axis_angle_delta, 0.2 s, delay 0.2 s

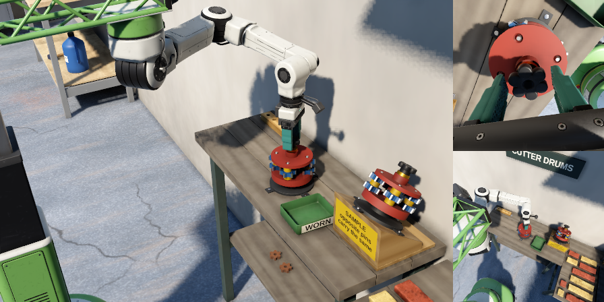R 724 -106 156, 0 0 -100, -79 -62 0, 60. Base. Camera -23 -1310 990, 34 78 -52, 90 -44 -7

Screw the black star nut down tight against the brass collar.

position: 0.0 0.0 0.0; rotation: 0.00 0.00 1.00 47.6
base: 0.0 0.0 0.0
